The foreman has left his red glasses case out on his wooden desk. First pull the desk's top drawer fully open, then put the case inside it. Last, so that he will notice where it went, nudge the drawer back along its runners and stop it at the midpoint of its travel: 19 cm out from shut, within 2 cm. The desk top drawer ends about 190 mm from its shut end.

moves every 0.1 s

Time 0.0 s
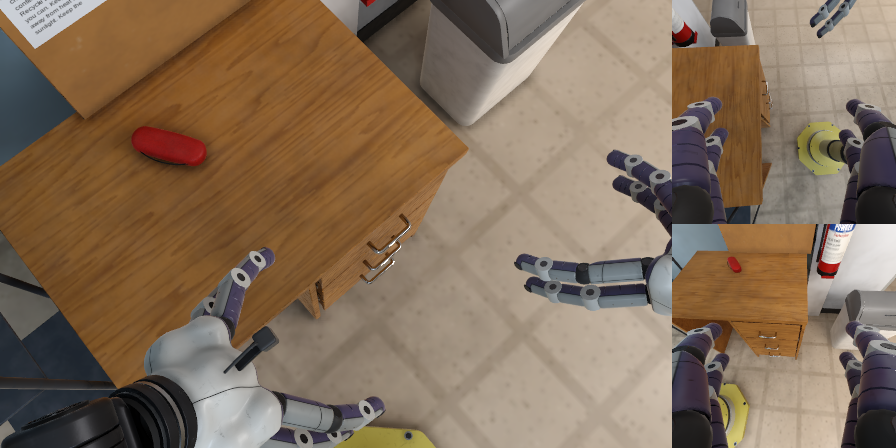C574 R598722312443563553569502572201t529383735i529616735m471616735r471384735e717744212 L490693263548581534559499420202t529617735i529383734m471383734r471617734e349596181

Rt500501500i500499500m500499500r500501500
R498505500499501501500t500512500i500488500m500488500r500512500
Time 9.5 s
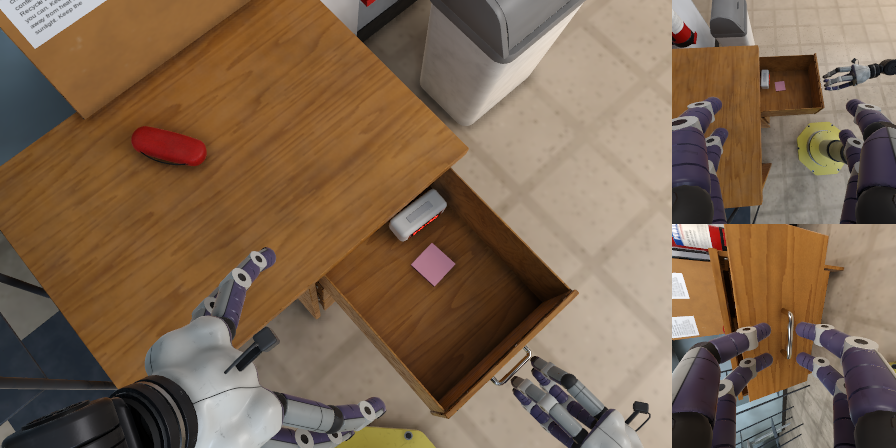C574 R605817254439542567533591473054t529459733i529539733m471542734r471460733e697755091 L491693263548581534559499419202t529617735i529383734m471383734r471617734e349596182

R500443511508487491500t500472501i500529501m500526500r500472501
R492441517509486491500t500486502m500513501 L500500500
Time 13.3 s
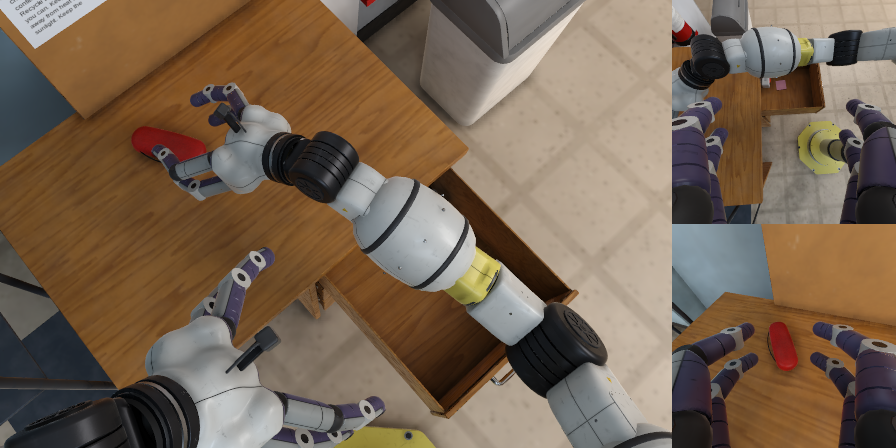C574 R434758365424552539549505587096t529439735i529561734m471561735r471439734e590742264 L490693263547581534560500420202t529617735i529383734m471383734r471617734e350595181

R462512513505501500500e469477503
R474508509504502500500e479483501
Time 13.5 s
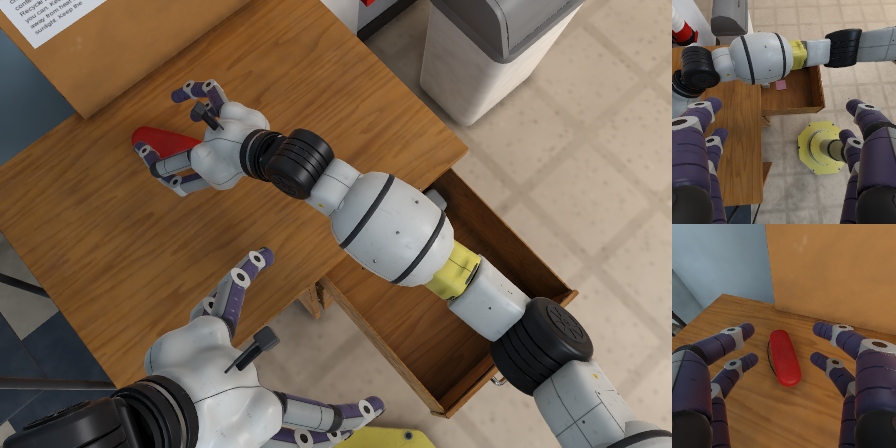C574 R424760369424551540548502588096t529439735i529561734m471561735r471439734e582735265 L490693263547581534560499420202t529617735i529383734m471383734r471617734e349595181

R488505506503502500500e489494498
hold
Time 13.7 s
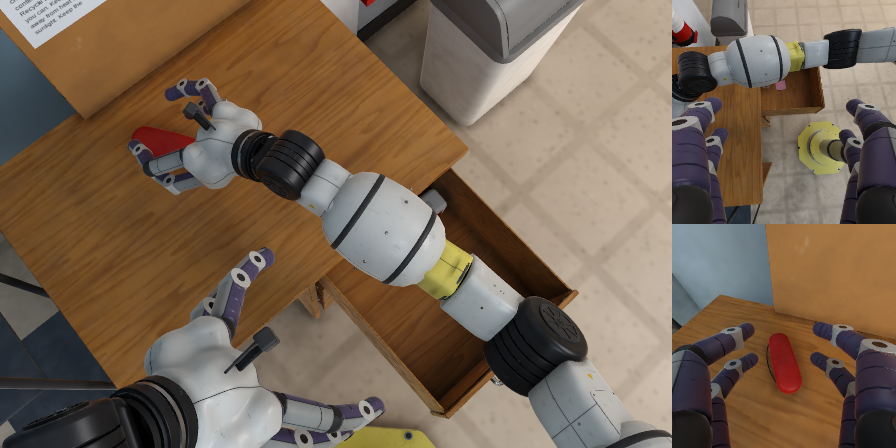C574 R421761370425551542549500587096t529439735i529561734m471561735r471439734e579733265 L490693263547581534559499420202t529617735i529383734m471383734r471617734e349596181

hold
R501502500
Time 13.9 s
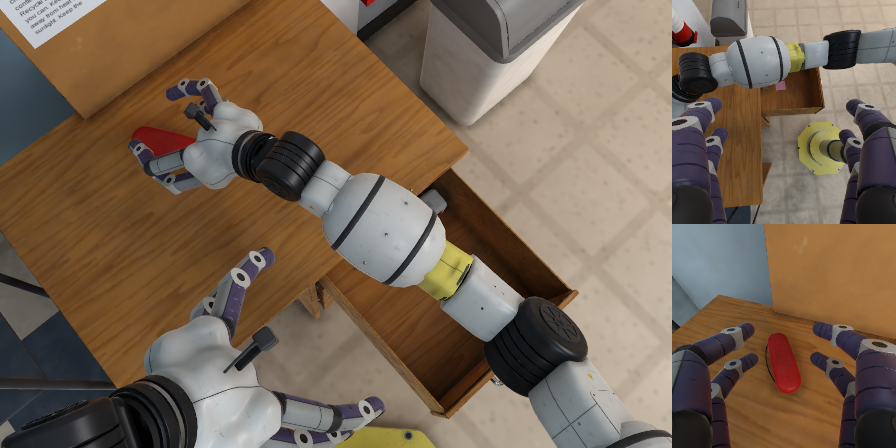C574 R421761370425550543549500587096t529439735i529561734m471561735r471439734e579733265 L490693263548581534559499420202t529617735i529383734m471383734r471617734e349596181

hold
hold
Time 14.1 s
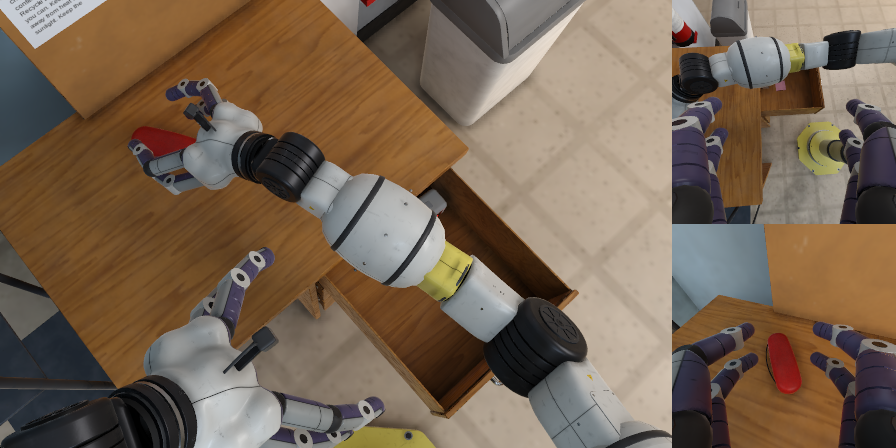C574 R421761370425550543550500587096t529439735i529561734m471561735r471439734e579733265 L490693263548581534559499420202t529617735i529383734m471383734r471617734e349596181

hold
R500501500
hold
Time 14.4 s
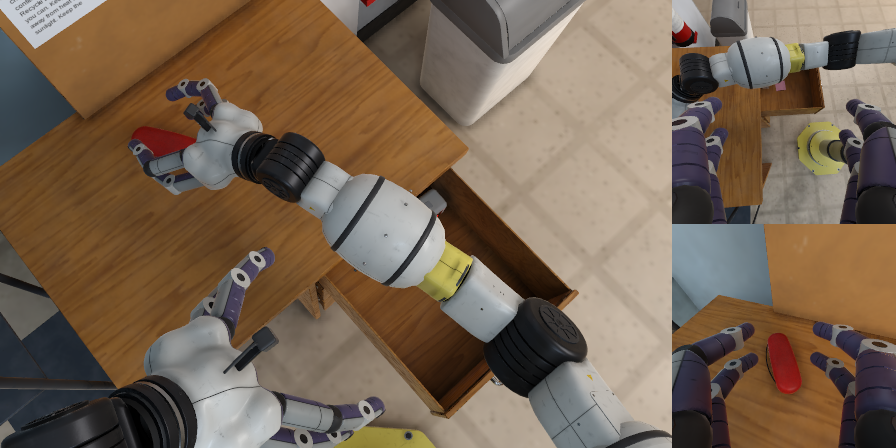C574 R421762370425550543550500587096t529439735i529561734m471561735r471439734e579734265 L490693263548581534559499420202t529617735i529383734m471383734r471617734e349596181

hold
hold
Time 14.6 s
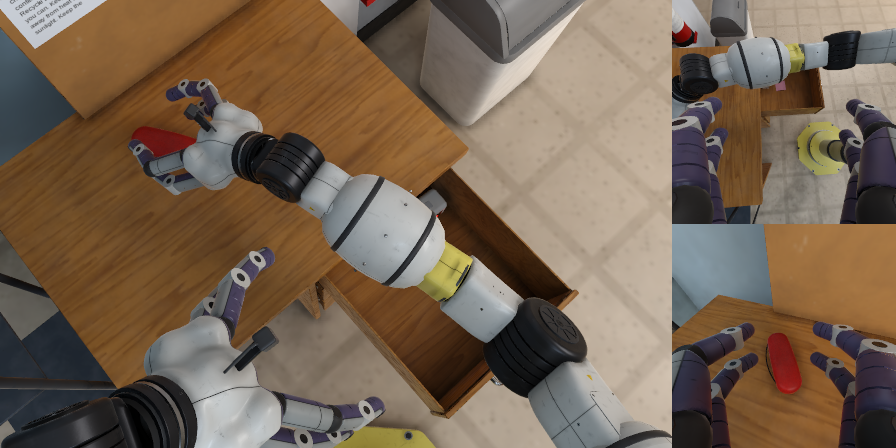C574 R421762370425550543550500587096t529439735i529561734m471561735r471439734e579734265 L490693263548581534559499420202t529617735i529383734m471383734r471617734e349596181

R497508501
R494516503
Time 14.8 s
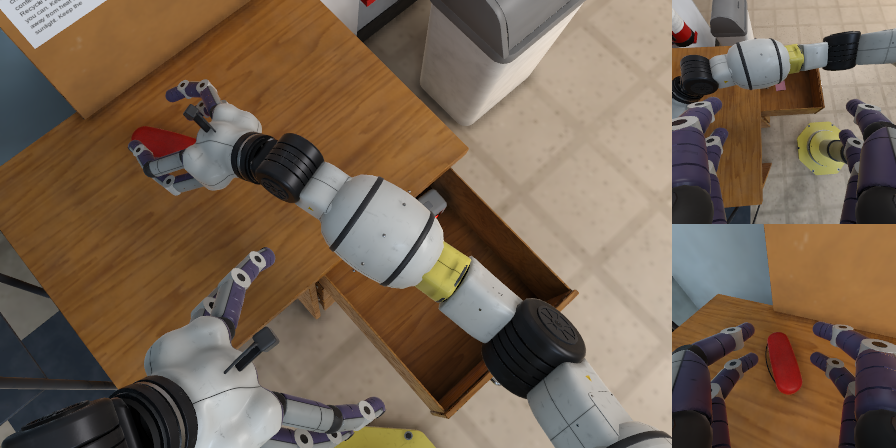C574 R420764371425550543549500587096t529439735i529561734m471561735r471439734e578733265 L490693263548581534559499420202t529617735i529383734m471383734r471617734e349596181

R492521504
R491522503
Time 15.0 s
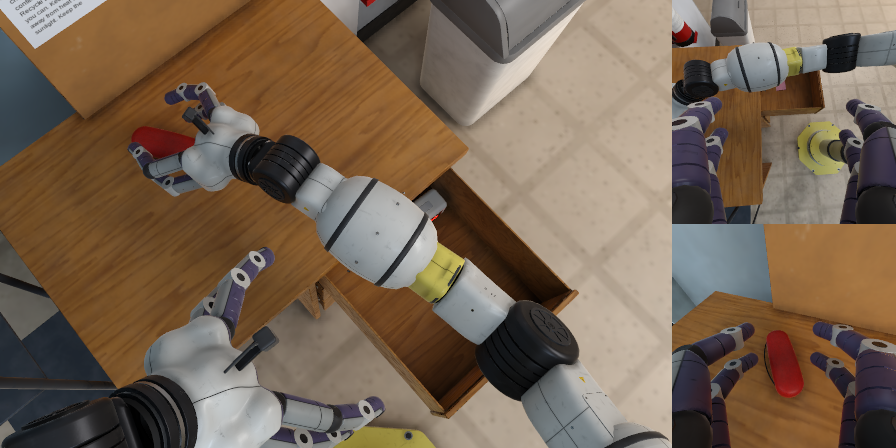C574 R418769372425550542549500587096t529439735i529561734m471561735r471439734e576733264 L490693263548581534559499420202t529617735i529383734m471383734r471617734e349596181

R491523503
R491523504
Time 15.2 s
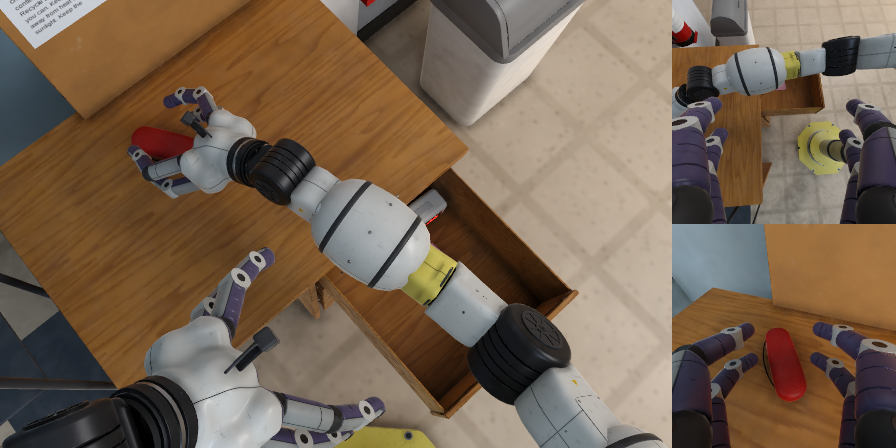C574 R417773372425550542549500587096t529439735i529561734m471561735r471439734e572733263 L490693263548581534559499420202t529617735i529383734m471383734r471617734e349596181

R493519503
R495514502
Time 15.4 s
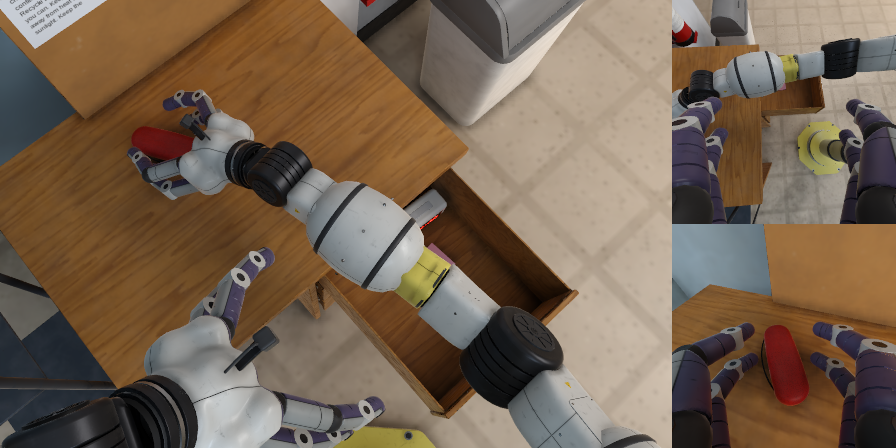C574 R415778373424550542549500587096t529439735i529561734m471561735r471439734e569732261 L490693263548581534559499420202t529617735i529383734m471383734r471617734e349596181

R497508501
hold
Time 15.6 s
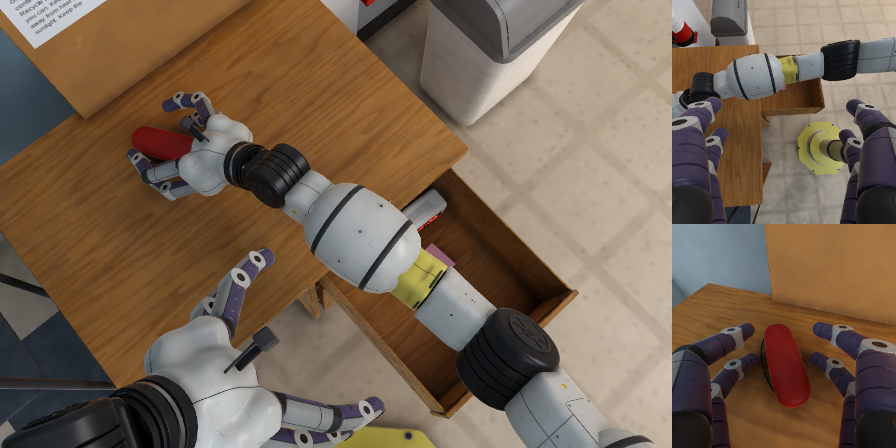C574 R414779373424550543549500587096t529439735i529561734m471561735r471439734e567732261 L490693263548581534559499420202t529617735i529383734m471383734r471617734e349596181

R500500500500500500500
R500500500
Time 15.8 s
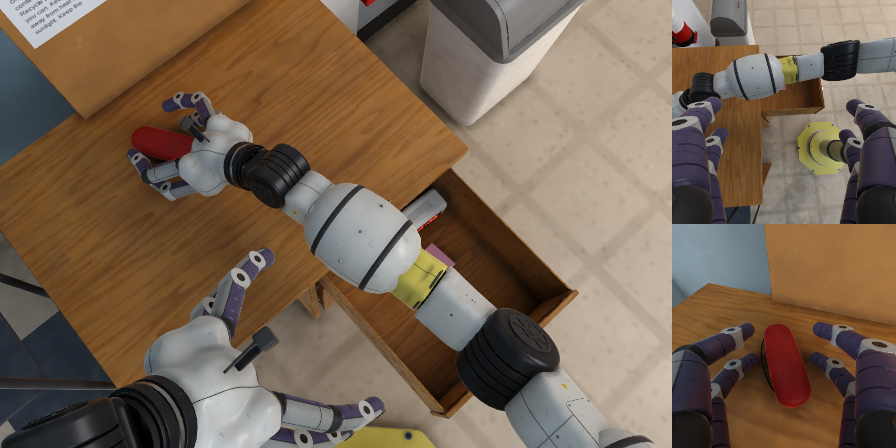C574 R414779373424550542549500587096t529439735i529561734m471561735r471439734e567732261 L490693263548581534559499420202t529617735i529383734m471383734r471617734e349596181

hold
Rt500512500i500490500m500489500r500510500
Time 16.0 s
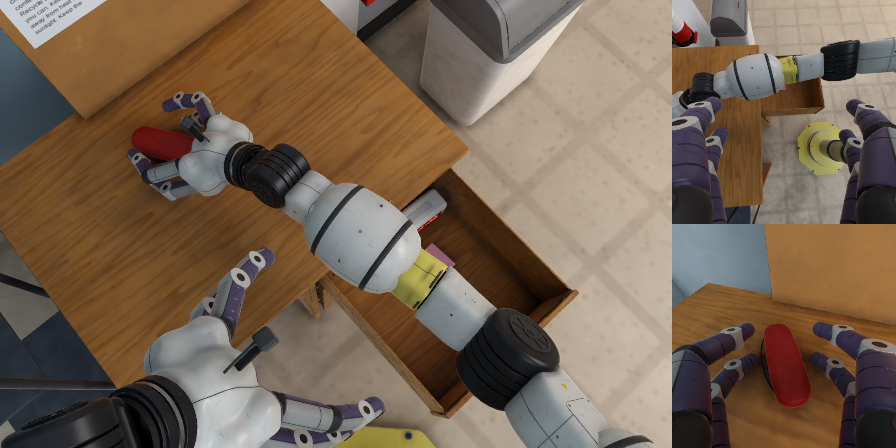C574 R414779373424550542549500587095t529439735i529560734m471561735r471439734e567732261 L490693263548581534559499420202t529617735i529383734m471383734r471617734e349596181

Rm500495502r500505502
Ri500491500m500495502r500505502
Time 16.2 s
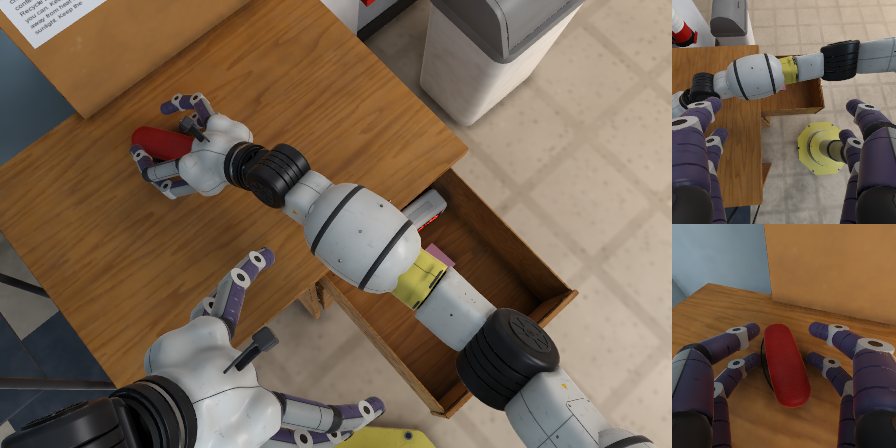C574 R414779373424550543549500587077t529450735i529552734m471555736r471445735e567732261 L490693263548581534559499420202t529617735i529383734m471383734r471617734e349596181

Ri500495500m500495502r500505502
Rm500495502r500505502
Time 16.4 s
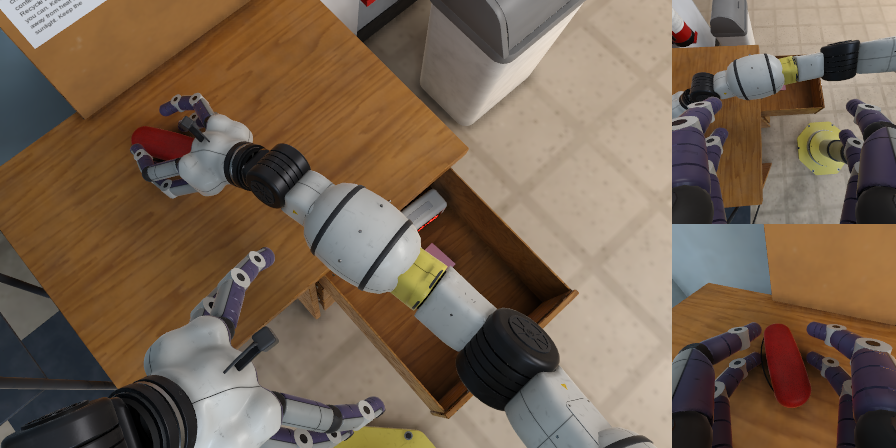C574 R414779373424550543549500587073t529451735i529550734m471553737r471447736e567732261 L490693263548581534559499420202t529617735i529383734m471383734r471617734e349596181

Rm500494502r500506502
Rm500493501r500506502
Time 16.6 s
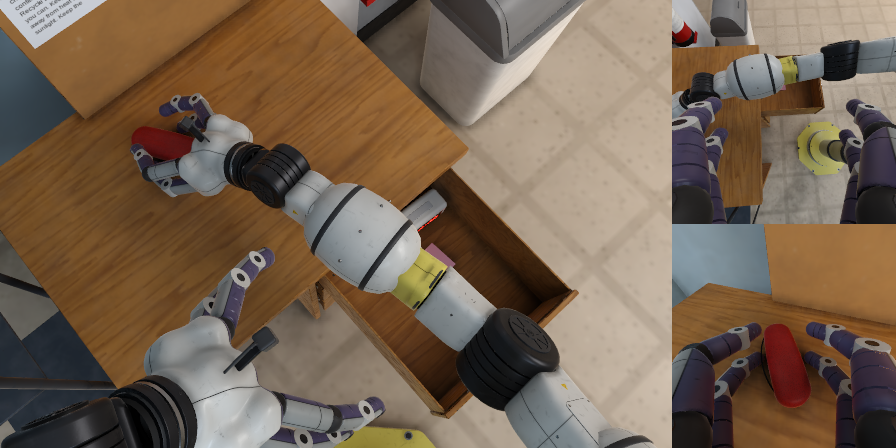C574 R414779373424550543549500587073t529451735i529549734m471550738r471450738e567732261 L490693263548581534559499420202t529617735i529383734m471383734r471617734e349596181

Rm500491500r500508501
Rm500491500r500509500
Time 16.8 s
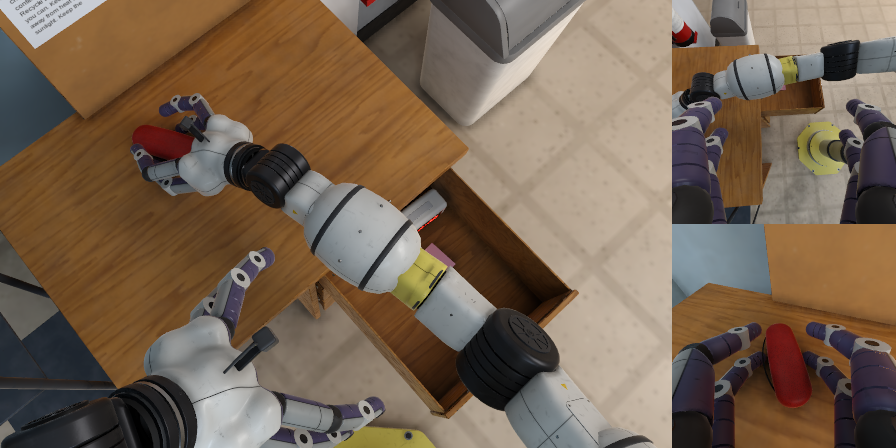C574 R414779373424550543549500587073t529451735i529549734m471545738r471454739e567732261 L490693263548581534559499420202t529617735i529383734m471383734r471617734e349596181

Rm500491500r500510500
Rm500491500r500510499
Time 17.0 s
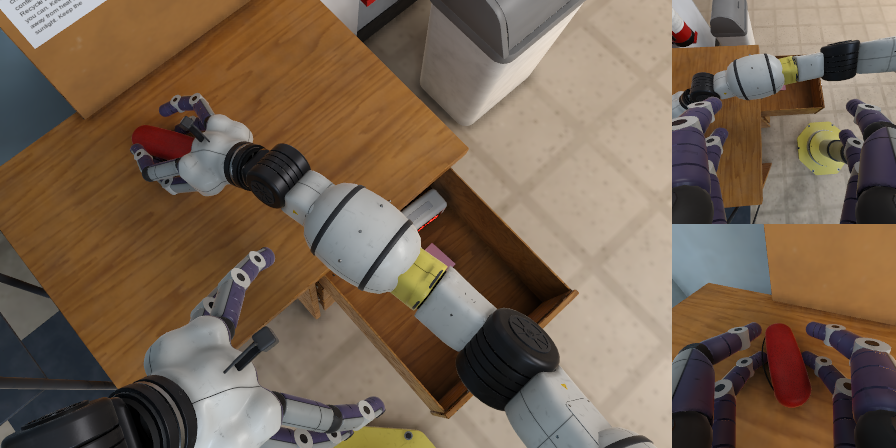C574 R414779373424550543549500587073t529451735i529549734m471543739r471457739e567732261 L490693263548581534559499420202t529617735i529383734m471383734r471617734e349596181

Rm500489499r500511499
hold
R500499500
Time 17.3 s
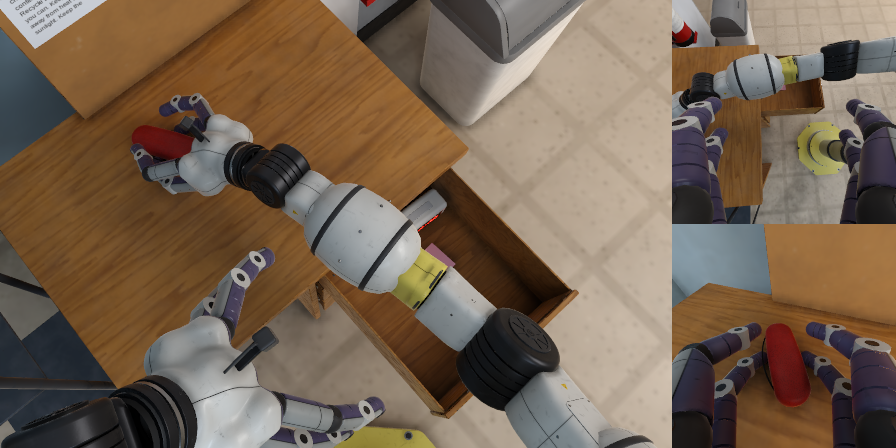C574 R414779373424550543549500587073t529451735i529549734m471542740r471457740e567732261 L490693263548581534559499420202t529617735i529383734m471383734r471617734e349596181

R500491500
R500482500
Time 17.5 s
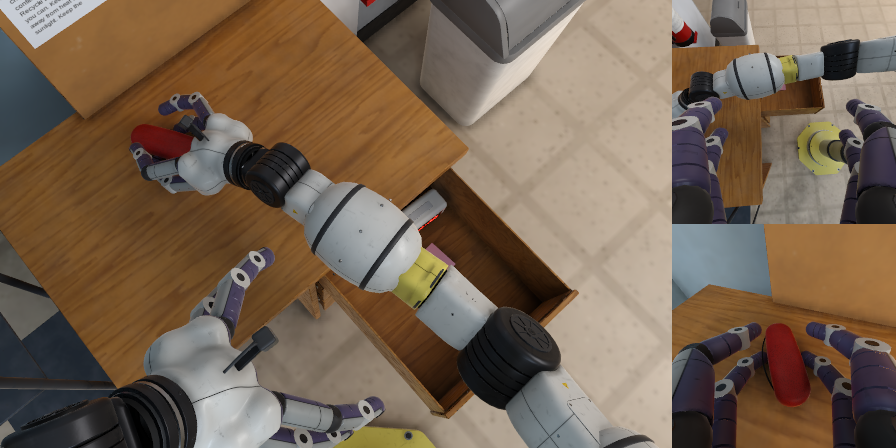C574 R414777373424550543549500587073t529451735i529549734m471542740r471457740e568731261 L490693263548581534559499420202t529617735i529383734m471383734r471617734e349596181

R500473500
R500471500
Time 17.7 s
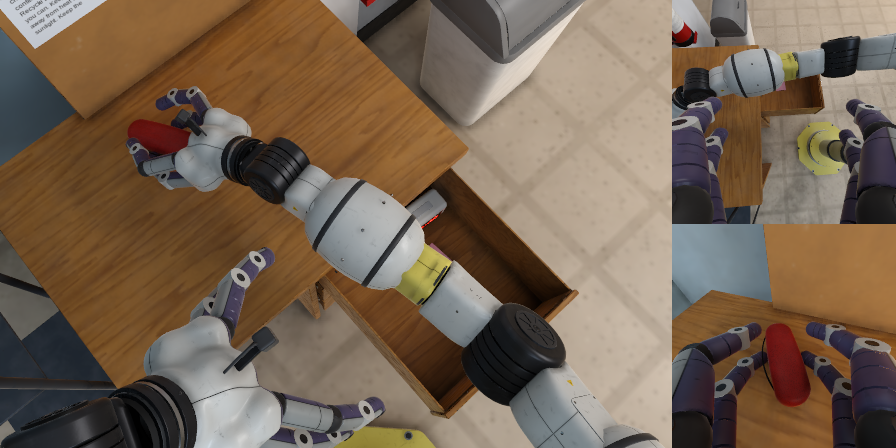C574 R415770373425550543550500587072t529451735i529549734m471542740r471457740e569730262 L490693263548581534559499419202t529617735i529383734m471383734r471617734e349596181

R499475500e501494504
R499482500
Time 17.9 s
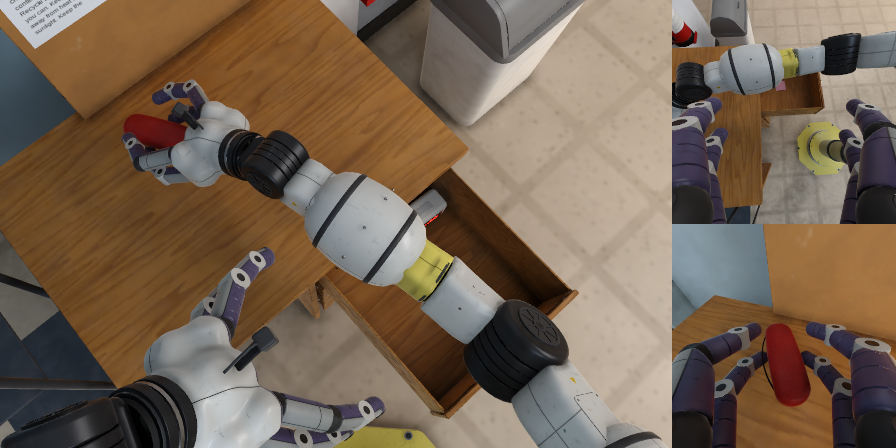C574 R415766373425550543549500587072t529451735i529549734m471542740r471457740e570729263 L490693263548581534559499419202t529617735i529383734m471383734r471617734e349596181

R499491499
hold
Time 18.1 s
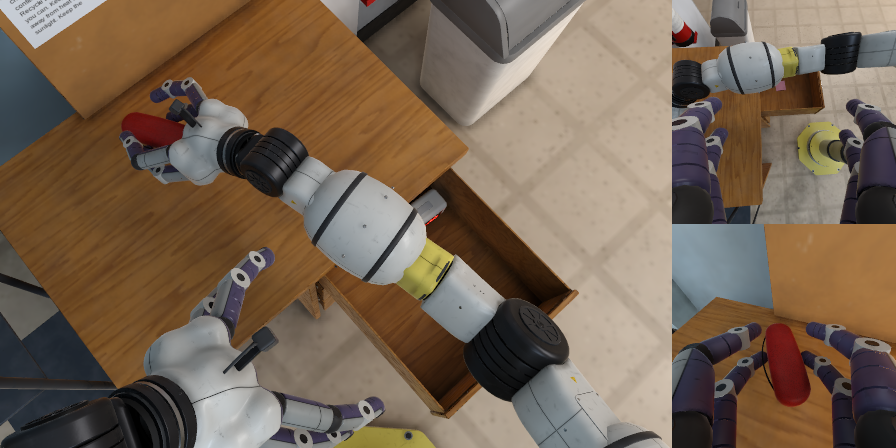C574 R414764373425550542549500587072t529451735i529549734m471542740r471457740e570728264 L490693263548581534559499420202t529617735i529383734m471383734r471617734e349596181

hold
R509500495500499500500
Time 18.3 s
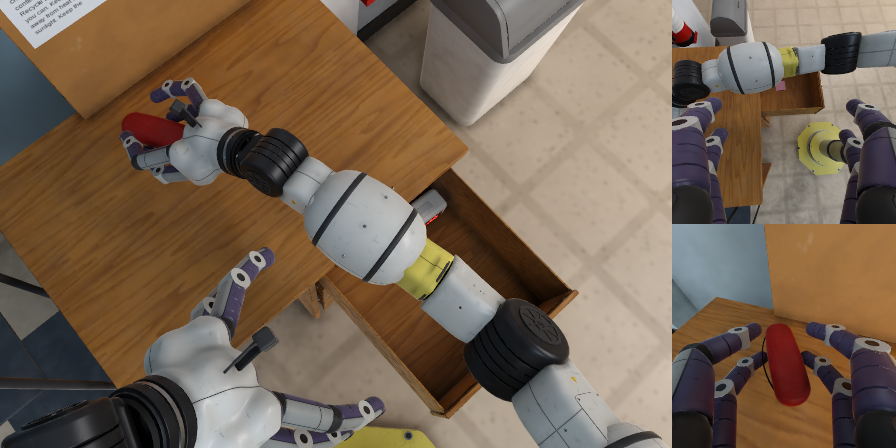C574 R415764373425550542549500587072t529451735i529549734m471542740r471457740e570728264 L490693263548581534559499420202t529617735i529383734m471383734r471617734e349596181

R519500488500497499500
R531501481500496497500
